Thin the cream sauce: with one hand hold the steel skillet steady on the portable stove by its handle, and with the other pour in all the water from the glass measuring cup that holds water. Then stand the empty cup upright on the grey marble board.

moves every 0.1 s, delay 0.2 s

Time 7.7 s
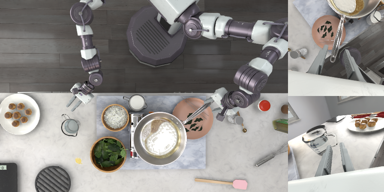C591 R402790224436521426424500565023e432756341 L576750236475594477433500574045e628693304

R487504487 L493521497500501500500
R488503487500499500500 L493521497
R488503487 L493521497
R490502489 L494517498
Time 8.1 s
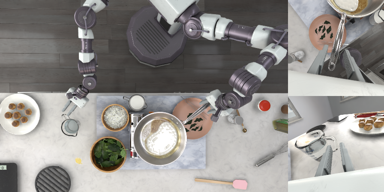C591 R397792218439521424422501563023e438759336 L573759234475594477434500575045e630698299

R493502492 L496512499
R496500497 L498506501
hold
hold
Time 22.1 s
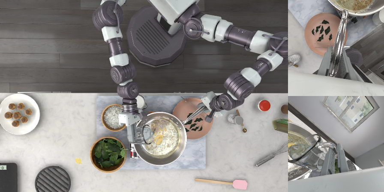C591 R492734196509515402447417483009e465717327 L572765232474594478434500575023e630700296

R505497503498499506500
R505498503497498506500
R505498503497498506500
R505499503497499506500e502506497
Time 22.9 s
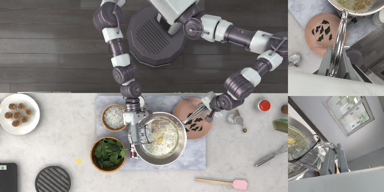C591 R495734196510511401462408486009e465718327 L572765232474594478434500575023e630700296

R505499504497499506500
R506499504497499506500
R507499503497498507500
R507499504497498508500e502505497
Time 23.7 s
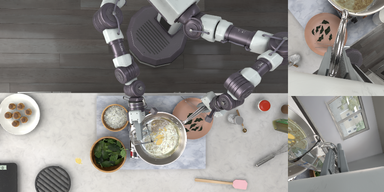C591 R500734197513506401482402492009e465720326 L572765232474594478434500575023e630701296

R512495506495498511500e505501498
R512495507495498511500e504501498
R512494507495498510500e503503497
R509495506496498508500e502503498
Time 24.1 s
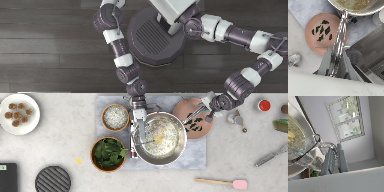C591 R504734198515502401495400497009e465720326 L572765232474594478434500575023e630700296

R507496505497499506500e504502498
R504497503
R502498503499500502500
hold
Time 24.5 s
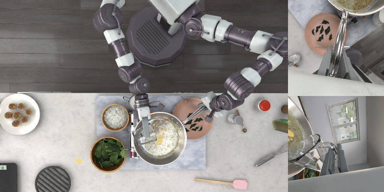C591 R508732200516499401505400502009e465720326 L572765232474594478434500575023e630701296

hold
hold
hold
hold
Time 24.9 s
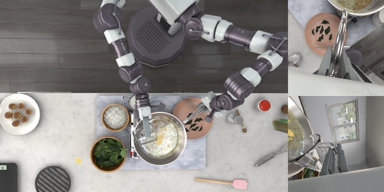C591 R508733200516499401506400502009e465720326 L572765232474594478434500575023e630701296

hold
hold
hold
hold
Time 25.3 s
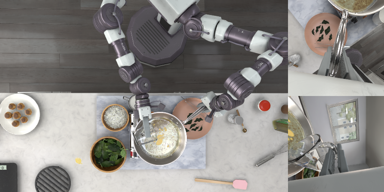C591 R508733200516499401506400502009e465720326 L572765232474594478434500575023e630701296

hold
hold
hold
hold
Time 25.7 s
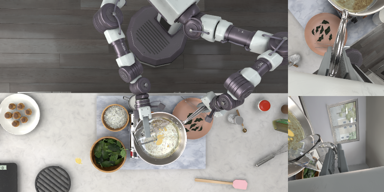C591 R508733200516499401506400502009e465720326 L572765232474594478434500575023e630701296

hold
hold
hold
hold
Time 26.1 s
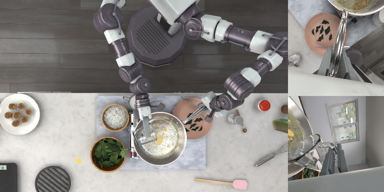C591 R508733200516499401506400502009e465720326 L572765232474594478434500575023e630701296

hold
hold
hold
hold
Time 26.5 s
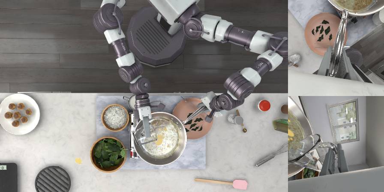C591 R508733200516499401506400502009e465720326 L572765232474594478434500575023e630701296

hold
hold
hold
hold
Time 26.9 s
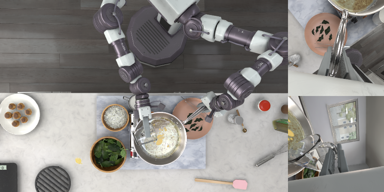C591 R508733200516499401506400502009e465720326 L572765232474594478434500575023e630701296

hold
hold
hold
hold
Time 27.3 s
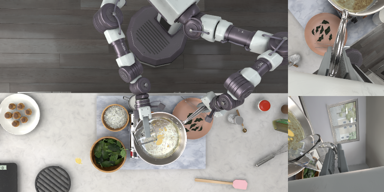C591 R508733200516499401506400502009e465720326 L572765232474594478434500575023e630701296

hold
R499497503500500497500
R497497503502501494500
R494496505504502490500
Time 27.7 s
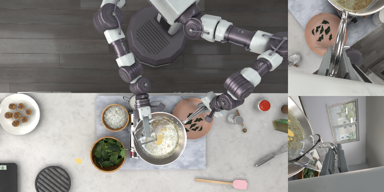C591 R508733200516499401506400502009e465720326 L572765232474594478434500575023e630701296

R491495506505503486500
R489495507505503482500
R489495507506503481500
R489495507506503481500
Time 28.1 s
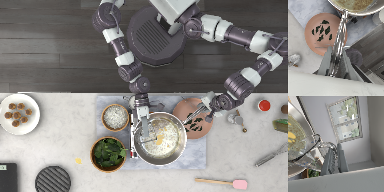C591 R505732201514503401487401495009e462720327 L572765232474594478434500575023e630701296

R490495508507504481500
R492497509506504480500
R493497510506504480500
R496499512505504480500
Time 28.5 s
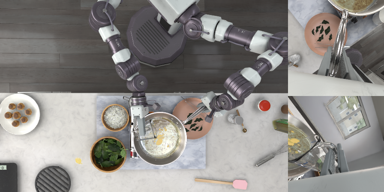C591 R501731203510510401461409487009e458721328 L572765232474594478434500575023e630701296

R498500514505504481500
R502502518505504480500
R506504520504504480500
R511507524504504479500
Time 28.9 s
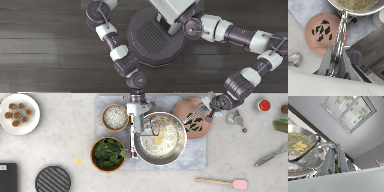C591 R500732208509515402438423483009e454724329 L572765232474594478434500575023e630701296

R515510526503504480500
R518511529503504479500
R519512529503505479500
R518511529503505479500
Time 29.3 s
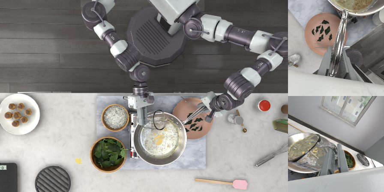C591 R504736217508518402419444483009e450730330 L572765232474594478434500575023e630701296

R519512529503505479500
R519512529503505479500
R519512529503505479500e511532491
R519515528503505479500
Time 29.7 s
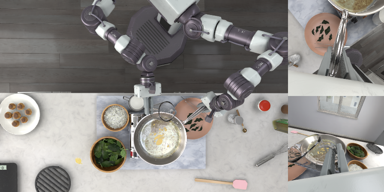C591 R510740227506520402407466487009e450739328 L572765232474594478434500575023e630701296

R518520527503505479500
R516530522502504481500
R513540517502504483500
R508547509502503487500
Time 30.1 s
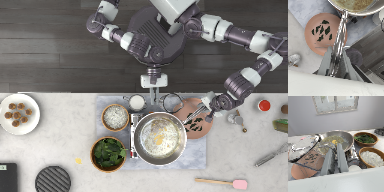C591 R517747237506523403401493492009e455753326 L572765232474594478434500575023e630700295

R504547503502502490500
R500545499501501493500
R499540497500500495500
R499533494500500497500
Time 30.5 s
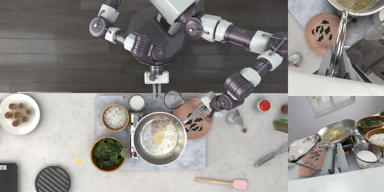C591 R519765239505524403400509497009e451761328 L572765232474594478434500575023e630701296

R499525493
R499521492
R498519493
R498518493
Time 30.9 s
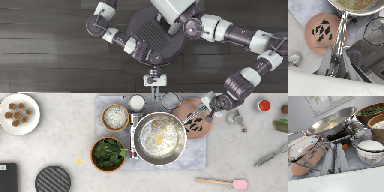C591 R519778236506524403401512497009e450757329 L572765232474594478434500575023e630700295

R499517493
R499514494
R500510497
R499505499
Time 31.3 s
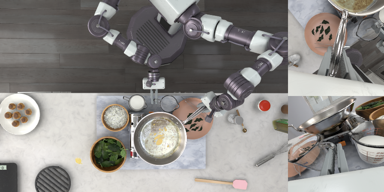C591 R518787232506524403401512497009e451757328 L572765232474594478434500575023e630701296

hold
hold
hold
hold
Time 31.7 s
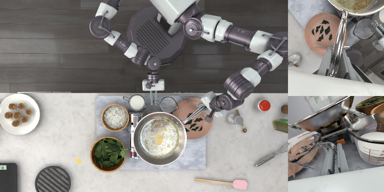C591 R518789231506524403401512497009e452757327 L572765232474594478434500575023e630701296

hold
hold
R500499502
R500501502
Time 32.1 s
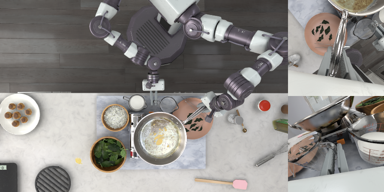C591 R518789231506525403401512497009e452757327 L572765232474594478434500575023e630701295

R500503502
R500503502
R501503502
R500498502
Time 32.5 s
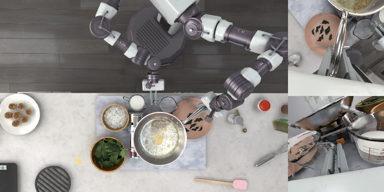C591 R518790231506524403401512497009e452757327 L572765232474594478434500575023e630701295

hold
R500497501
hold
hold
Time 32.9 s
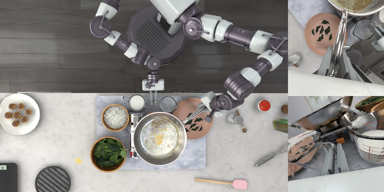C591 R518790231506524403401512497009e452757327 L572765232474594478434500575023e630701295

hold
hold
hold
hold
